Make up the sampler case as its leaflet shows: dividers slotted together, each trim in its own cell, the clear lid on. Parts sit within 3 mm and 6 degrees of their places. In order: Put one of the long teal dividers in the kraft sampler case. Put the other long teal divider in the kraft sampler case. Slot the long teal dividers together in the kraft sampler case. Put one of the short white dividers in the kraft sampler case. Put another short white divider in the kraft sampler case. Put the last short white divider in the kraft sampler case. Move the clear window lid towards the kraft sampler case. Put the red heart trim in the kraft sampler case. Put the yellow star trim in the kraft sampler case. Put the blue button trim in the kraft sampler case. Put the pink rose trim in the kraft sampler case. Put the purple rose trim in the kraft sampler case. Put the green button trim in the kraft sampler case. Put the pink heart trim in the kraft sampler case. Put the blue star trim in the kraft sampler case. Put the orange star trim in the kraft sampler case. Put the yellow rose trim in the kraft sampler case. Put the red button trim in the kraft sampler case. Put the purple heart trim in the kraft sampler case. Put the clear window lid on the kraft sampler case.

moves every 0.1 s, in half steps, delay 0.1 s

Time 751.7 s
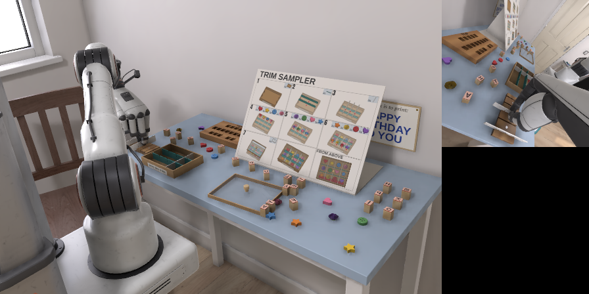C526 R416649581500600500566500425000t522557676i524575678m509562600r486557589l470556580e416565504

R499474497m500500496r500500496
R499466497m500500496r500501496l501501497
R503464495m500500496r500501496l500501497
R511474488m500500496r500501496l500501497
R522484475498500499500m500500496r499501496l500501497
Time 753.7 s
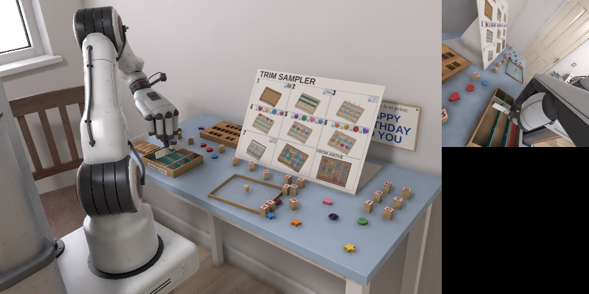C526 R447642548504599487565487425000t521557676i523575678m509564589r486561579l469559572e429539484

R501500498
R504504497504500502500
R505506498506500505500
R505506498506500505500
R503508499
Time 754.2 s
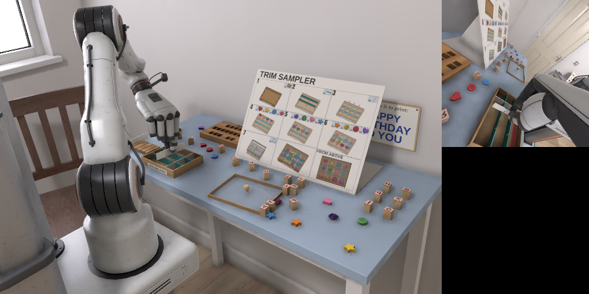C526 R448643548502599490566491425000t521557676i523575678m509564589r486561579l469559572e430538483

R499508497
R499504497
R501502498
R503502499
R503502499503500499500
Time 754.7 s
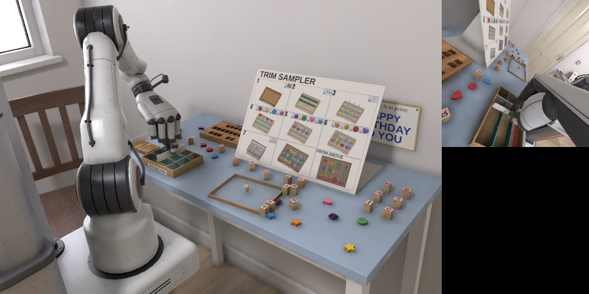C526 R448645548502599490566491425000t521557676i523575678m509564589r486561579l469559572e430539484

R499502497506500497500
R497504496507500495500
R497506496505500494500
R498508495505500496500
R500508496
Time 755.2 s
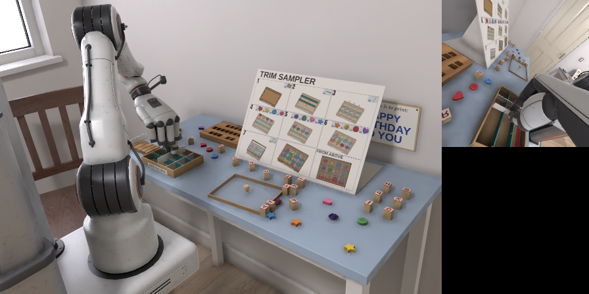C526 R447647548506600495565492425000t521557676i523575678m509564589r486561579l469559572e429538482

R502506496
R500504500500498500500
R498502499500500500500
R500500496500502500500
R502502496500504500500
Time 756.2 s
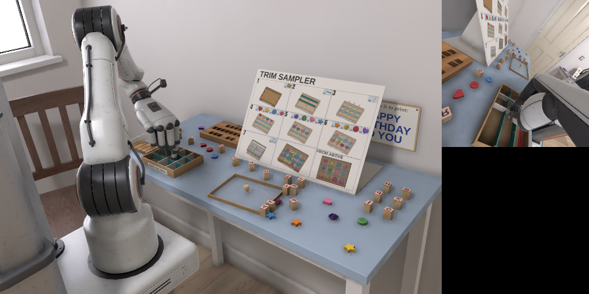C526 R447650548506600495565492424000t521557676i523575678m509564589r486561579l469559572e429539484

R499508497
hold
hold
R501498498
hold
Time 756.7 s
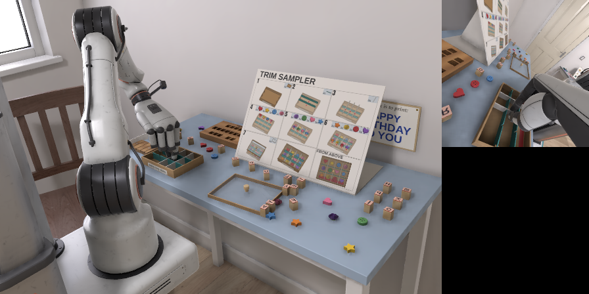C526 R447651548506600495565492424000t521557676i523575678m509564589r486561579l469559572e429539484

hold
hold
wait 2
Rt501504499i501495499
Rt499500500i500499500
Rt500499500i500501500
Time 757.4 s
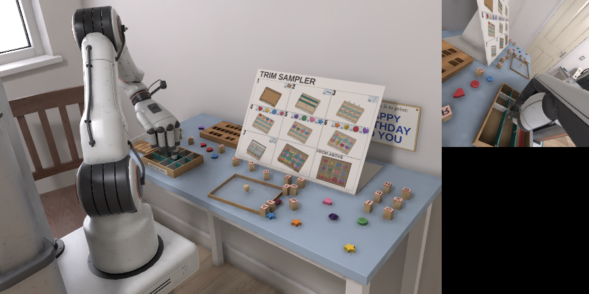C526 R447651548506600495565492424000t521556676i523576679m509564589r486561579l469559572e429539484

Rt500498500i500502500
hold
Rt500497500i499503500
Rt500495500i499506499m500498506r500498505l501498504
Rm500499505l500498504
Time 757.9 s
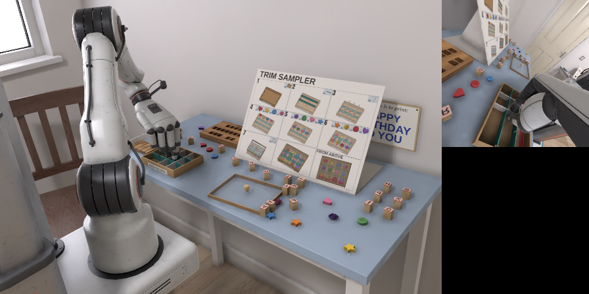C526 R447651548506600495565492424000t521552676i523579678m509564591r486560580l469559573e429539484

Rt500498500m500498510r500498510l501497508
Rm500501506r500498507l500499505
Rm500502505r500500505l500500504
Rm500500503r500500503l501500502
Rm500500503r500500503l501500502
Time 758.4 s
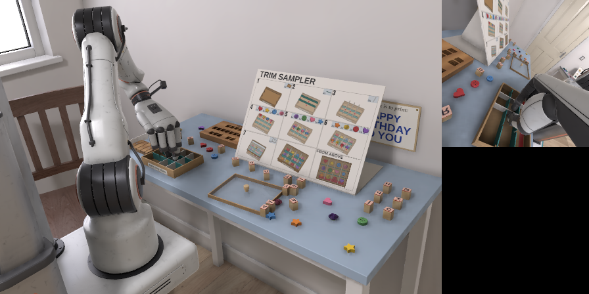C526 R447651548506600495565492424002t521550676i522583678m509564601r486558591l469556581e429539484

R502496496l501500502
R500492496m500500502r500499502l500500502
R499486497
R501478498m500499502l500499501
R501468498
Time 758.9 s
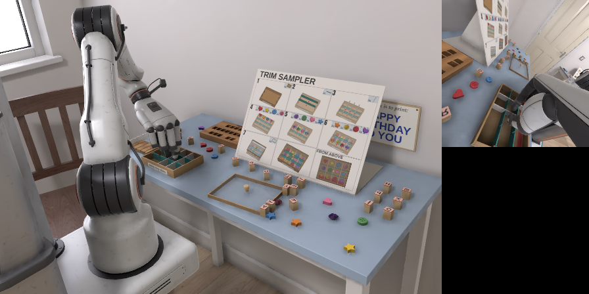C526 R447648548506600495565492424002t521550676i522583678m509563604r486557594l469556584e429538483

R495466504502500501500m500499501
R485474515504500502500
R473486526504500502500
R461496540503500504500
R447498554504500505500
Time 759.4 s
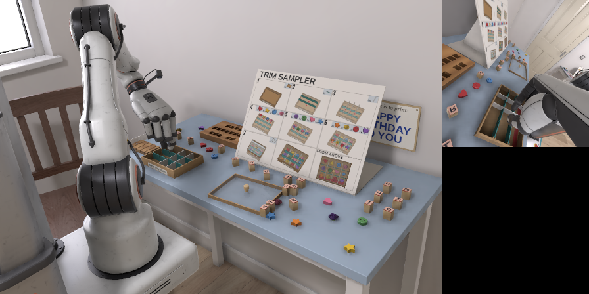C526 R442643554504600497565495424001t521550676i522583678m509562605r486557594l469555584e427539484

R437500564505500503500
R429500571506498501500
R425502574510498498500
R425500571513498496500
R425500571515498492500
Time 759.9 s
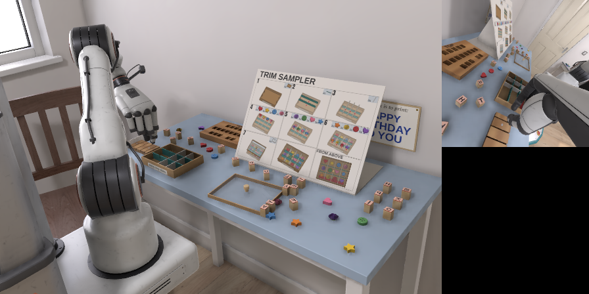C526 R422643573506600503565499424001t521550676i522583678m509562605r486557594l469555584e418553496

R430500565517498489500
R440502554520498488500
R454502541520498488500
R469506529514498490500
R482506518510498494500
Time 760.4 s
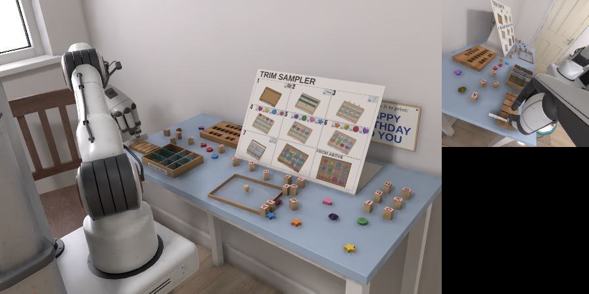C526 R408644588517597517566501425001t521550676i522583678m509562605r486557594l469555584e408567503

hold
hold
hold
hold
R501510498
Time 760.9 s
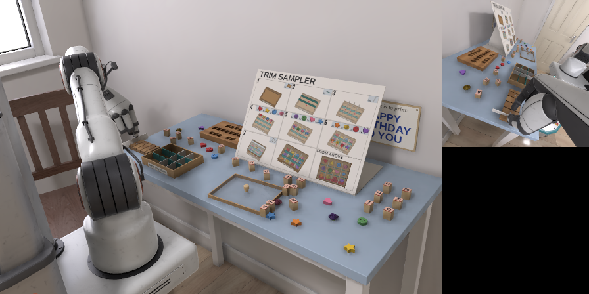C526 R407645589518597519567503426001t521550676i522583678m509562605r486557594l469555584e407568503

R502520496
R502524496
R499518497
R499514497500500500500
R502508496
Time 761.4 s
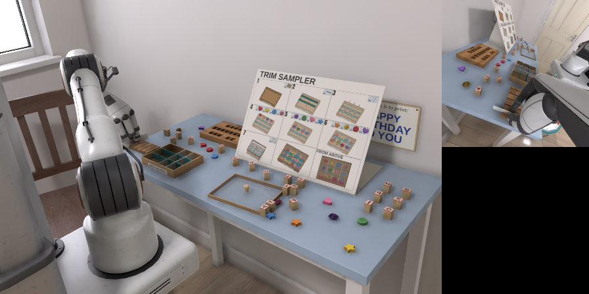C526 R407650589518597519567502425001t521550676i522583678m509562605r486557594l469555584e407569504

R502504496
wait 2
Rt500504500i500497500
hold
Rt500504500i500496500
Rt500504500i500496500
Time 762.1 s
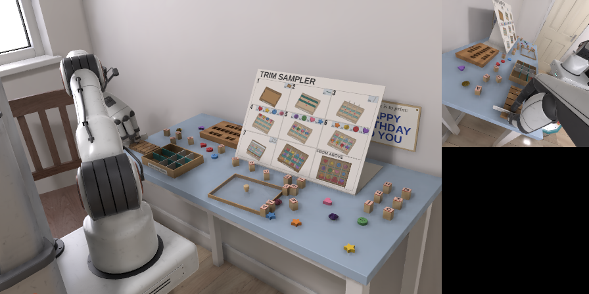C526 R407650589518597519567502425000t521553676i523581678m509562605r486557594l469555584e407569504

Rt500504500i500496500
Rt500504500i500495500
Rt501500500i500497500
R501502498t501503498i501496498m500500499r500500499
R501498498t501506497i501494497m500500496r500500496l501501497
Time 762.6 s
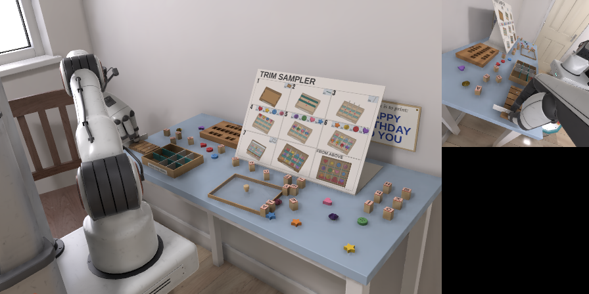C526 R407650589518597519567502425000t521556677i523577679m509562605r486557594l469555584e407569504

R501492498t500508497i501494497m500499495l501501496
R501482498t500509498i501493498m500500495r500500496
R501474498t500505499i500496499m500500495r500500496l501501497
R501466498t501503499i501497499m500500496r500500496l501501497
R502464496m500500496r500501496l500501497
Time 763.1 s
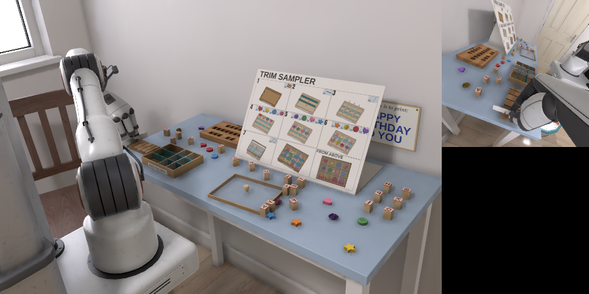C526 R407647589518597519567503426000t521558676i523577678m509562598r486557588l470557579e407568503

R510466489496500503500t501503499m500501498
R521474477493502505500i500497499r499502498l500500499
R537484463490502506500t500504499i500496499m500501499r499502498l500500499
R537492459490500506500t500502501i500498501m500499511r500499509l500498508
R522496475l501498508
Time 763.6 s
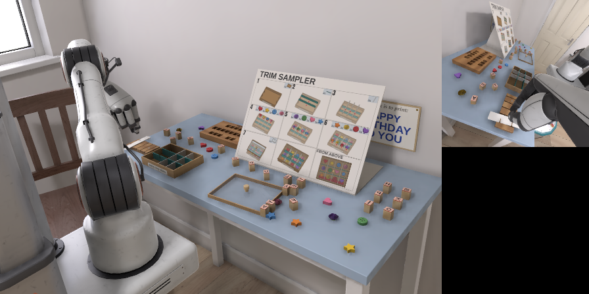C526 R413640583514598514566501425000t521558676i523575678m509563595r486559584l469557577e412559499

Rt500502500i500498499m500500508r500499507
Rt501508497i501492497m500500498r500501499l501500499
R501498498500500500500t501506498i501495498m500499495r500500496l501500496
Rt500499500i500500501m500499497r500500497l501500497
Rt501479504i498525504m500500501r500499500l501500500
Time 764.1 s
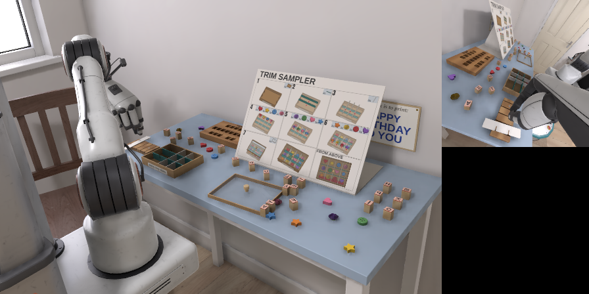C526 R414640582513598513566501425000t521558676i523575678m509561601r486557590l470556581e412558499

Rt497446503i496558501m500501504r500500503l500500503
Rt501436499i499564497
Rt501454496r500500503l500500502
Rt502475495l500500501
Ri500508497
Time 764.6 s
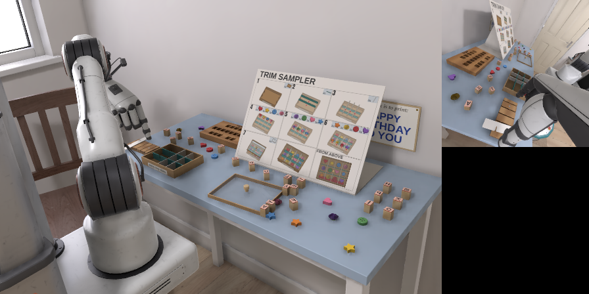C526 R414640582513598512566501425090t522491677i521643678m509562605r486557593l470555584e412558499

Ri500504499
hold
R499498497500496500500t500504501i500499500
R501498498499486502500t500504501i500498501
R500498500499474502500
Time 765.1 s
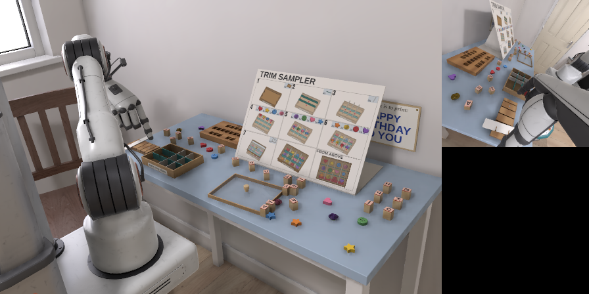C526 R414640582512598512568501427096t522487676i522645677m509562605r486557594l470555584e412557498

R499498502499462502500
R498498504500450500500
R498498504501440498500
R498498504501434498500
R498498504504432497500
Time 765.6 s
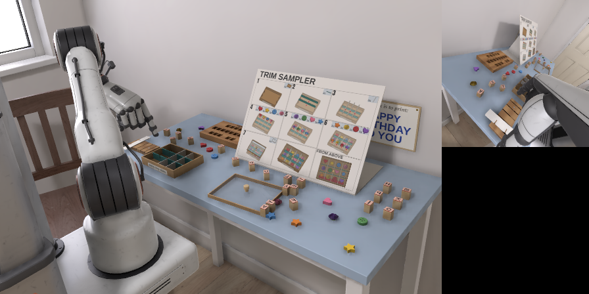C526 R413640583506599515593500464094t522488676i522645677m509562605r486557594l470555584e413545487

R500498504508434497500
R500498504510432498500
R500500504512432499500
R500500504513434500500
R500502504514434503500
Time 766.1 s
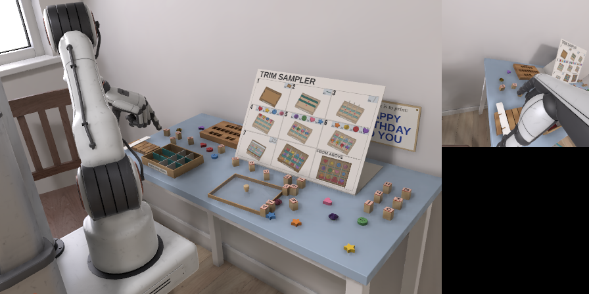C526 R412641586495597523596498528094t522488676i522645677m509562605r486557594l470555584e419532470

R501504503518436505500
R504506502519444507500
R502510501514458512500
R502512501510470512500
R504512500506480510500
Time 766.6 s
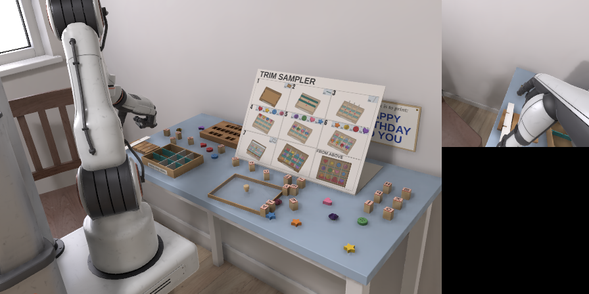C526 R411644587475593528569496573094t522488676i522645677m509562605r486557594l470555584e427527461

R505510498503488508500
hold
hold
hold
hold
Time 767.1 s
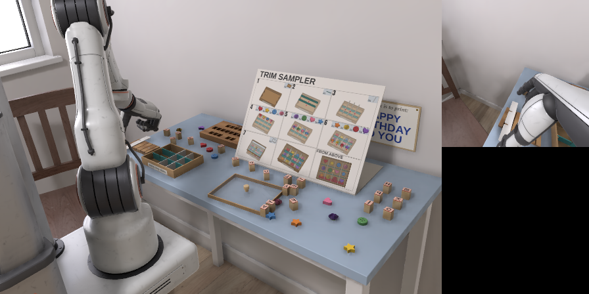C526 R411645587470591528565498576094t522488676i522645677m509562605r486557594l470555584e429526461

R498506499499500502500t500501501i500498501
R496514498
R498520499
R498522499t500501500
R499522497
R501518498
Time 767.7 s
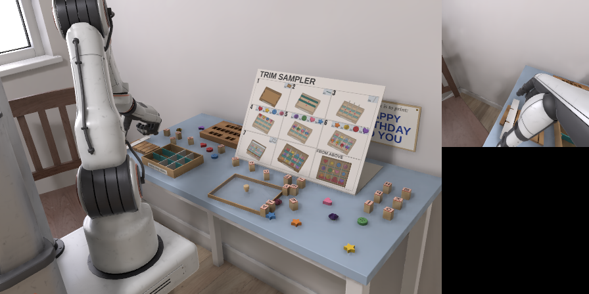C526 R411651588469591527564499576091t522490677i522641679m509562605r486557594l470555584e428528465

R501512498
R501506498
R502502496
hold
hold
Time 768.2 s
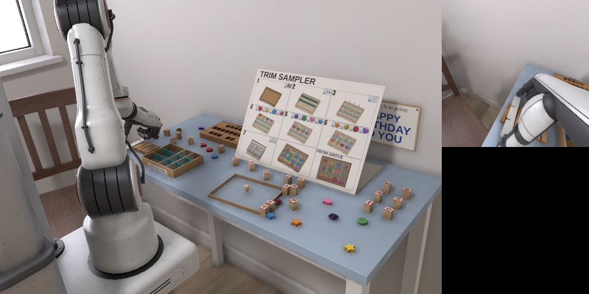C526 R411653587469591527564499576091t521490677i522641679m509562605r486557594l470555584e428529466

hold
Rt500506500i500497499
Rt500512500i500491499
Rt500512500i500490499
Rt500506500
Rt500501501i500498502m500500499r500501499l500500499
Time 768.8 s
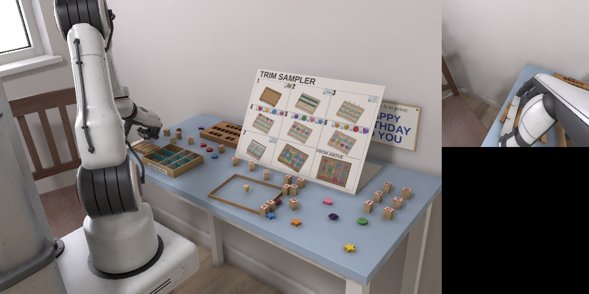C526 R411653587470591527564499576079t522498676i522635677m509562605r486557594l470555584e428529466

Rt500505501i500494502m500500495r500500496l501500496
Rl501501496
Rt500507501i500493501m500500495r500500496l501501496
Rm500500496r500500496l501501496
Rm500500496r499500496
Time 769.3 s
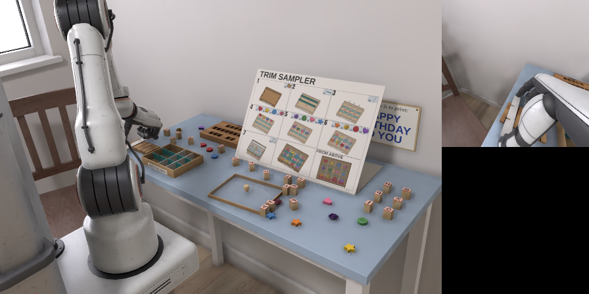C526 R411653587470591527564499576079t522498677i521634679m509562599r486557589l470556580e428529466

Rt500507501m500500496r499501496l500501497
Rm500500496r500501496l500501497
Rm500500496r500501496l500501497
Ri500493501m500500496r500501496l500501497
hold
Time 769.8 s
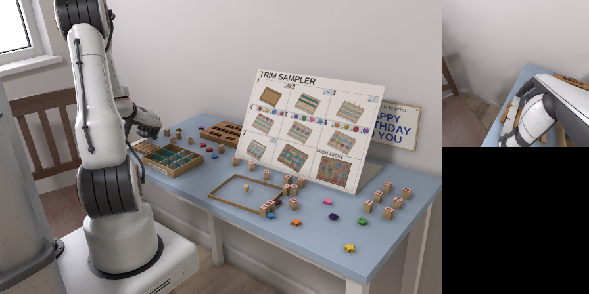C526 R411653587470591527564499576079t522498677i521634679m509562592r486558582l470558574e428529466

R501496498m500502498r499502498l500501498
R500494500
R500488500
R501482498m500500499r500502499
R501478498
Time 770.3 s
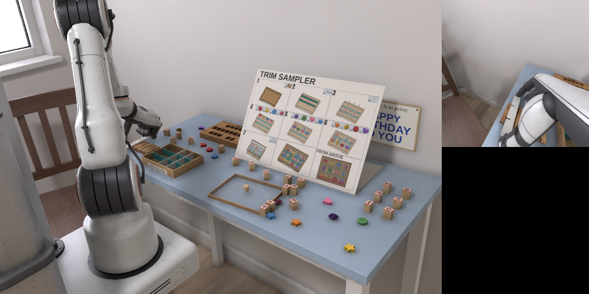C526 R411652588470591527565499576080t522498677i521634679m509564590r486559580l469559572e428528465

R501478498
R499480497
R501484498
R500490500
hold
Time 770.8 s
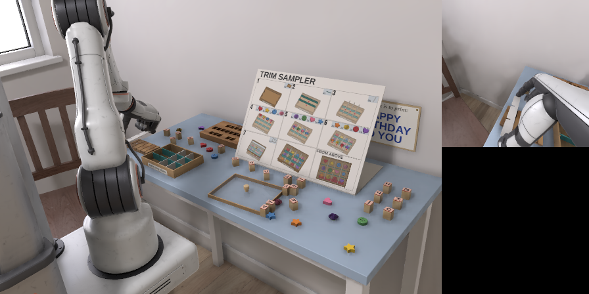C526 R411647588470591527565499576079t522498677i521634679m509564589r486561579l469559572e428527462

R501498498
hold
hold
R501496498496500495500
R501494498490500488500
R500492500483500480500
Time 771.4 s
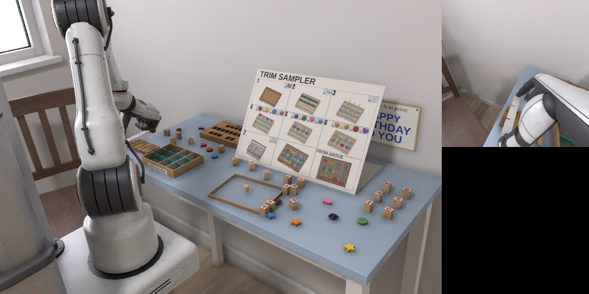C526 R411646588472593525565499576079t522498677i521634679m509564589r486561579l469559572e428527463

R501492498477500475500
R499492497472500467500
R499492497467500460500
R499494497461500455500
R502496496459500454500
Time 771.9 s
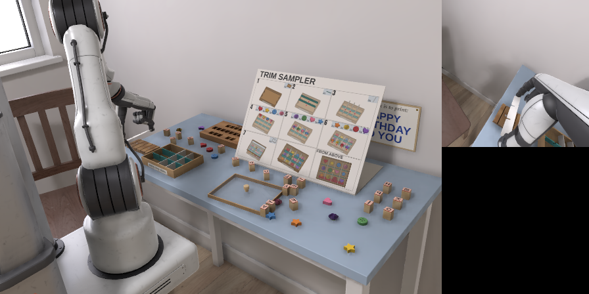C526 R413645586501600500565499576079t521498677i521634679m509564589r486561579l469559572e421533473

R502502496458502451500
R502506496457502448500
R501512498456500450500
R502516496456500450500
R505518496460500452500
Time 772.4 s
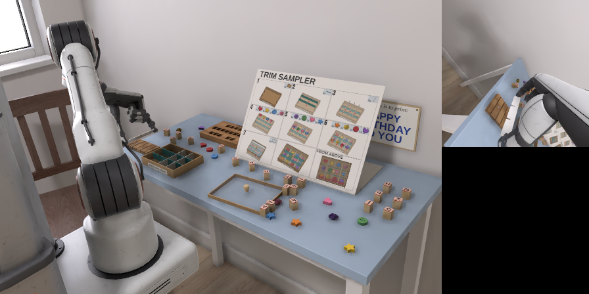C526 R415645583543582463566500575079t521498677i521634679m509564589r486561579l469559572e406554493

R505520496464500456500t499507501i501493501
R505518494468500461500
R505518494474500468500
R505514496480500474500
R505508498485500481500
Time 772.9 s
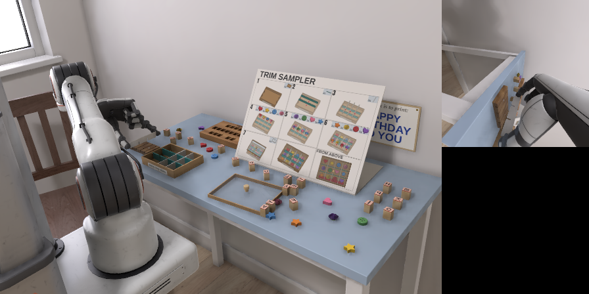C526 R417649581565550442566500575079t521498677i522634679m509564589r486561579l469559572e398579504

R505504498490500488500
R505502498495500493500
hold
R501498498499500497500
hold
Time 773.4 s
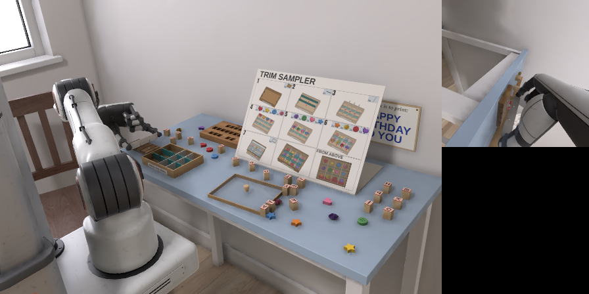C526 R417649581569540439566500575079t521498677i522634679m509564589r486561579l469559572e397585506

hold
Rt501507501
R502502496501500498500
R501504498502500496500
R501504498
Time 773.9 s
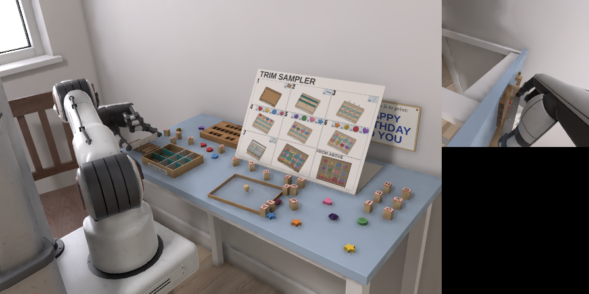C526 R417650581569539439566498575079t521498677i522634679m509564589r486561579l469559572e397586506

R501504498
R502504496
hold
R501500498
R501502498
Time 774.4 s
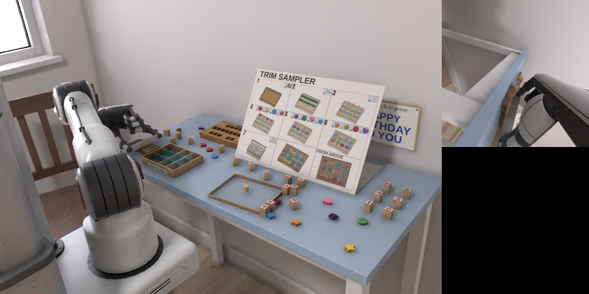C526 R417651581569539440566498575079t521498677i522634679m509564589r486561579l469559572e396587506

hold
hold
R501500498
hold
R501502498t502507501i499493501
hold
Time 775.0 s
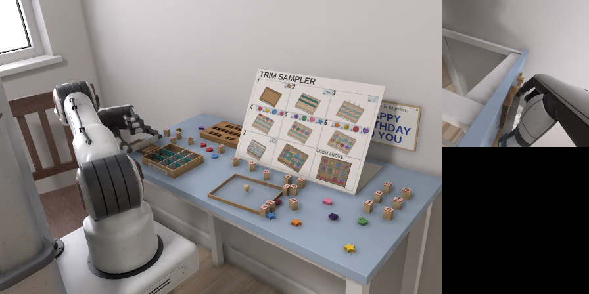C526 R417652581569539440566498575079t521498677i522634679m509564589r486561579l469559572e396587507

R502500496
R502498496
hold
hold
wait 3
Rt500504500i500496500
